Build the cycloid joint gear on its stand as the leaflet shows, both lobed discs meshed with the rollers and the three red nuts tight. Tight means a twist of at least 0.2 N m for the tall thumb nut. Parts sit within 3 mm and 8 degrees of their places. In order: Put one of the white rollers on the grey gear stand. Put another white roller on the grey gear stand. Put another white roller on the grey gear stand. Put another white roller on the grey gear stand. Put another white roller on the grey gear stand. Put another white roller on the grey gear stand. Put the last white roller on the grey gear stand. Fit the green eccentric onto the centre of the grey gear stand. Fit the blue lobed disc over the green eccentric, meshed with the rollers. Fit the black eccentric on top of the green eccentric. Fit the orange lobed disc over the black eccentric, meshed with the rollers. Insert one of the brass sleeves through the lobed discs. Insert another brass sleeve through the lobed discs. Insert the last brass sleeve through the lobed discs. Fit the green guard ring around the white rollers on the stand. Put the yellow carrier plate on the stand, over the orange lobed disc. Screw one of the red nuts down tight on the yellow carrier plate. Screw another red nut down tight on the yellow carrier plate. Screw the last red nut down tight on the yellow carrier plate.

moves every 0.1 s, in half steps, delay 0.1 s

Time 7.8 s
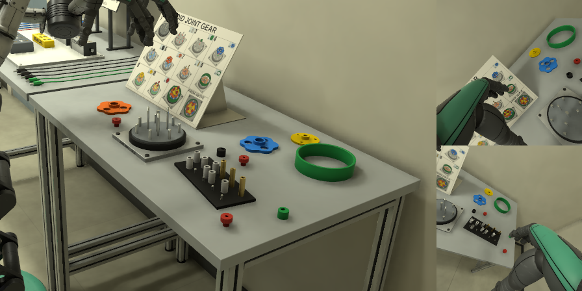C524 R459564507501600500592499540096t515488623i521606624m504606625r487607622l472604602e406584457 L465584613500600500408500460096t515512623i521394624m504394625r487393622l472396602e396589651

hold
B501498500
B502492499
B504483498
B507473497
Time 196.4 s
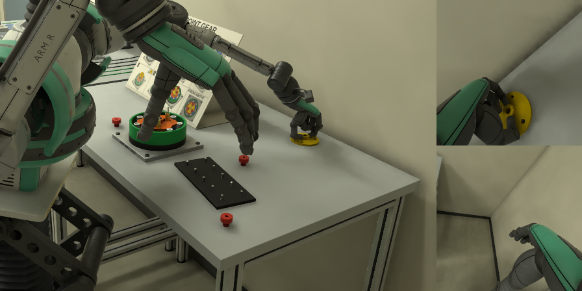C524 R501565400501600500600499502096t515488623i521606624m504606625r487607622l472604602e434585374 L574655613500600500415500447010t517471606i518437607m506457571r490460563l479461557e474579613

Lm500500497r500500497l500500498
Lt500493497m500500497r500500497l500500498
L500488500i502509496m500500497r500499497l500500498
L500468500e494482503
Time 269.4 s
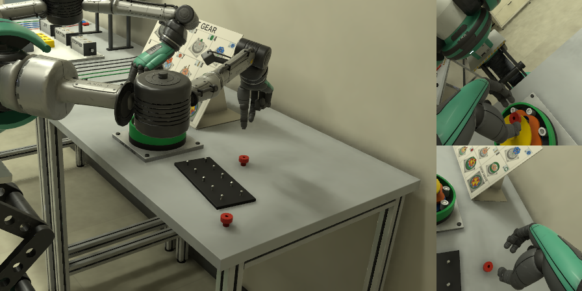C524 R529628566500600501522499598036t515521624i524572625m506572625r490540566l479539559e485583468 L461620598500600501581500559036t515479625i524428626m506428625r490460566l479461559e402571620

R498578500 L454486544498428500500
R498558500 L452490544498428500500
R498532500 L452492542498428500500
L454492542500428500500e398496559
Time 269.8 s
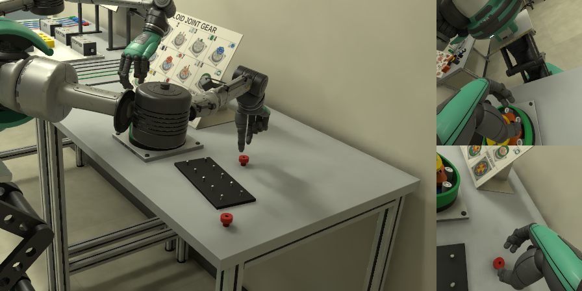C524 R528641566500600500522500598036t515521624i524572626m506572625r490540566l479539559e485587468 L451618607500600500542500591036t515479625i524428626m506428625r490460566l479461559e384570635

L456492542500428500500e396494549
Re502494500 L454492542498428500500e391494540
L454492542498428500500
L454490544500430500500
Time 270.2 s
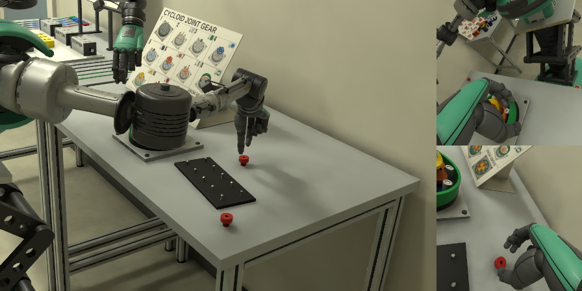C524 R528640566500600501522499598036t515521624i524572626m506572625r490540566l479539559e485586468 L442616615500600500492500600036t515479625i524428626m506428625r490460566l479461559e362569644

L454492542500430500500
L456492542500428500500
L456492542500428500500e394504499
L456492542500430500500e397506492
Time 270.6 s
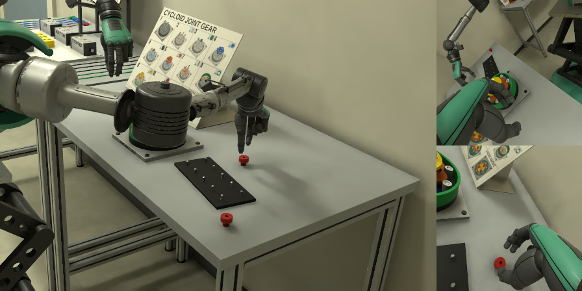C524 R528641566500600501522499598036t515521624i524572626m506572625r490540566l479539559e485586468 L433615624500600500445500583036t515479625i524428626m506428625r490460566l479461559e340570645

L454492542500430500500e402514485
L454492542500428500500e407520478
L454492542500428500500e415522475
L456492542500428500500
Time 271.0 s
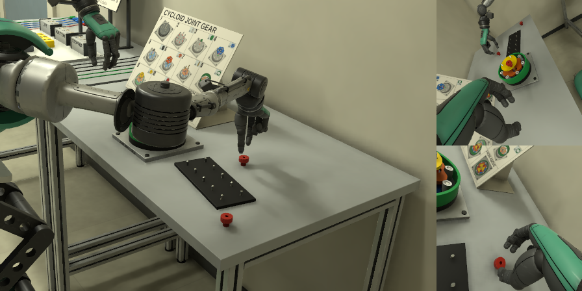C524 R528640566500600501522499598036t515521624i524572626m506572625r490540566l479539559e485586468 L424614632500600500411500546036t515479625i524428626m506428625r490460566l479461559e321573641

L456492542500430500500
L465494534500442500500
L480496517500468500500
hold
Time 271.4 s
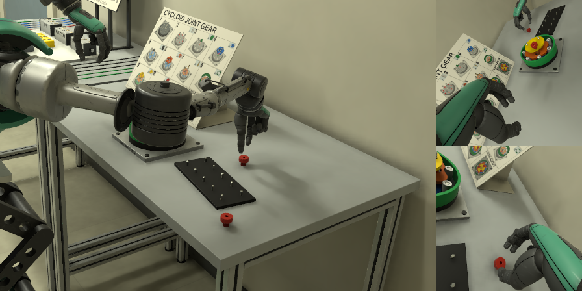C524 R528640566500600501522499598036t515521624i524572626m506572625r490540566l479539559e485586468 L417613639501600500400501509036t515479625i524428626m506428625r490460566l479461559e310578636

hold
hold
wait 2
R502500498
hold
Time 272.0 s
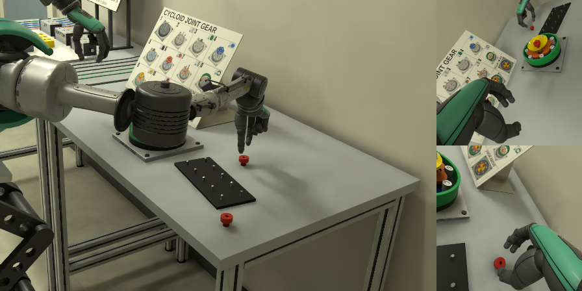C524 R528640566500600501522499598036t515521624i524572626m506572625r490540566l479539559e485586468 L417613638501600500400501509036t515479625i524428626m506428625r490460566l479461559e310578636

R502500500
hold
hold
R503520495
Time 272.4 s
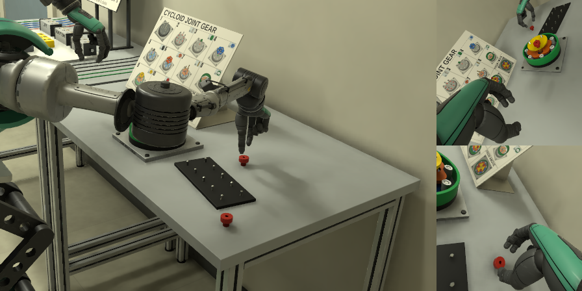C524 R529641566500600501522499598036t515521624i524572626m506572625r490540566l479539559e485586469 L417613638500600500400501509036t515479625i524428626m506428625r490460566l479461559e310578636

R507540493500502500500
R507546493
R504532497 L500500500
R500518500
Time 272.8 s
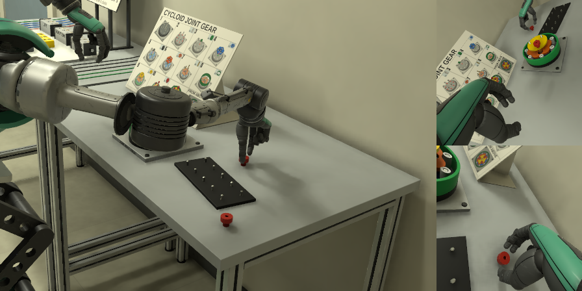C524 R530648564500600501523499597036t515521624i524572626m506572625r490540566l479539559e485589469 L417613638500600500400500509036t515479625i524428626m506428625r490460566l479461559e310578636

hold
hold
hold
Rt500504501i500494500m500496501
hold
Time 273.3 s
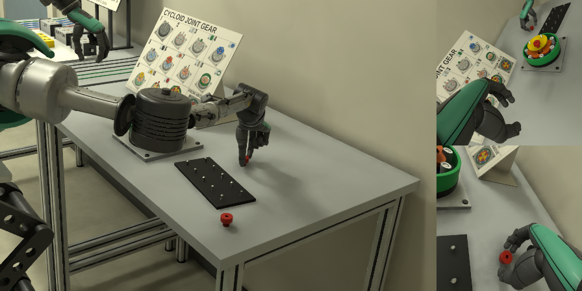C524 R530649565500600501523499597034t515522624i524571626m506571625r490540566l479539559e484589469 L417613639500600500400501509036t515479625i524428626m506428625r490460566l479461559e310578636

Rt500505500i500494500m500495500
Rt500506500i500494500m500494500
Rt500506500i500494500m500494500
Rt500505500i500494500m500495500
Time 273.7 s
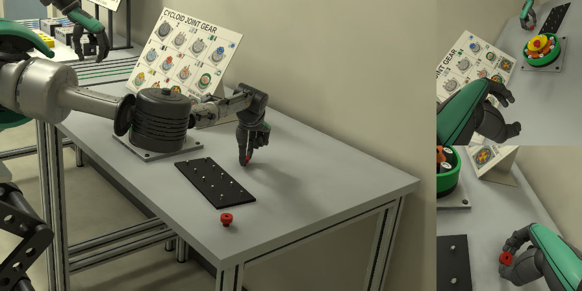C524 R530649565500600501523499597021t515528625i524564626m506564626r490540566l479539559e485589469 L417613639501600500400501509036t515479625i524428626m506428625r490460566l479461559e310578636

Rt500500499i500499499m500494499
Rt500505499i499496499m500498499
Rt501512497i499494498m500497498r500500498l500500498
Rt501517496i499493498m500496498r500500497
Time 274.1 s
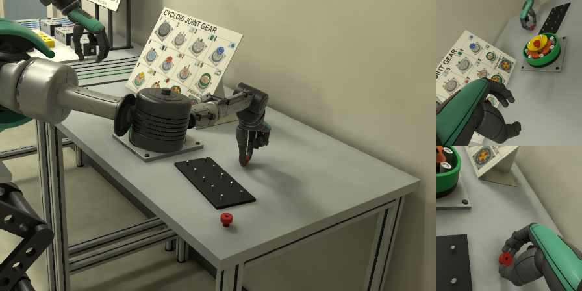C524 R530649565500600501523499597019t515528625i524562626m506562625r490540566l479539559e485589469 L417613639500600500400501509036t515479625i524428626m506428625r490460566l479461559e310578636

Rt501513497i499494498m500496498l501500497
Rr500500497
Rt501511497r500500497l501501497
hold
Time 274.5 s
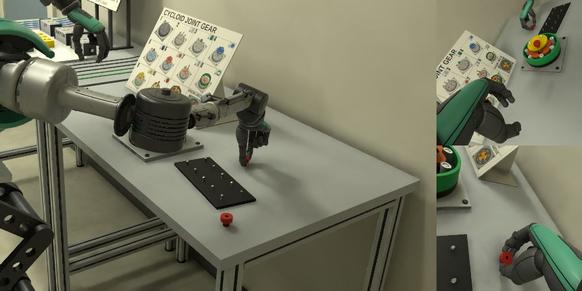C524 R530649565500600501523499597018t515529625i524563626m506562625r490540562l479539556e484589469 L417613639501600500400501509036t515479625i524428626m506428625r490460566l479461559e310578636

R498488500r500500497l500500498
R498468500l500500498
R482448511500486500500r500501497l500500498
R454440528500466500500
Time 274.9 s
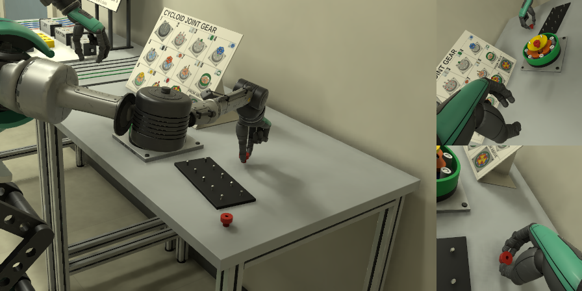C524 R529644565500600501520499598018t515529625i524563626m506563625r490540559l479540553e485588469 L417613639500600500400500509036t515479625i524428626m506428625r490460566l479461559e310578636

R428442544500448500500i499493498r500501498l500501498
R415448552500436500500e508490539
R410454555500432500500t501513496i499492498m500494498r500501499l500501499e508492549
R410458555500432500500t502515496l500501499e508492560
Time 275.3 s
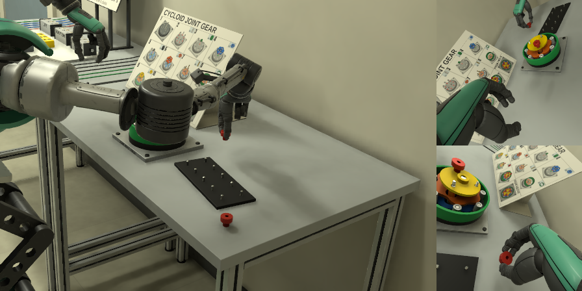C524 R512633575501600501479500598018t515529624i524562626m506562625r490541557l478541551e486586476 L417613639500600500400500509036t515479625i524428626m506428625r490460566l479461559e311578636

R408458555500432500500i498491497m500493497r500501499e505492570
R408456555500432500500r499501499e502492579
R408456555500432502500r499501499e498490585
R409460553498432502500r500501500
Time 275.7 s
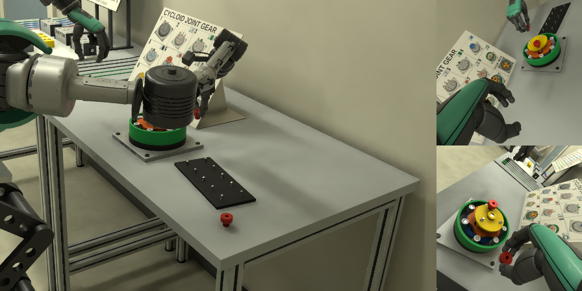C524 R494625586501600501436500577018t515529625i524562626m506562625r490542556l478542551e486584491 L417613638500600500400500509036t515479625i524428626m506428625r490460566l479461559e311578636

R419468550498438500500
R431484539500450500500
R453498526500468502500
R478510512500484502500
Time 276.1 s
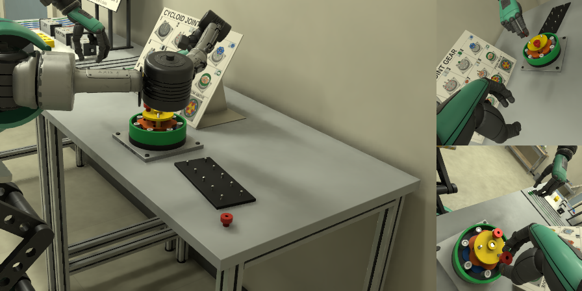C524 R480621594500600501413500550018t515529625i524562626m506562625r490543556l478542551e484583505 L417613639501600500400501509036t515479625i524428626m506428625r490460566l479461559e311578636

R492514503
hold
R500502500500500500500
hold
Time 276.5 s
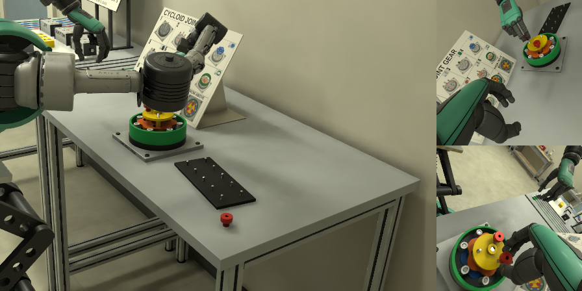C524 R479623595500600500412500547018t515529625i524562626m506562625r490543556l478542551e483584507 L417613638500600500400500509036t515479625i524428626m506428625r490460566l479461559e310578636

hold
R498502502498500498500
R496508503495500497500
R494510503495500497500
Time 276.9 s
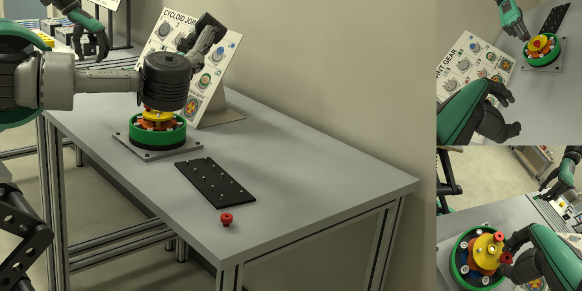C524 R478623595501600499412501547018t515529625i524562626m506562625r490543556l478542551e483584508 L417613639500600500400501509036t515479625i524428626m506428625r490460566l479461559e310578636

R496510503
R498510502t501516495m500494498
R500510500
hold
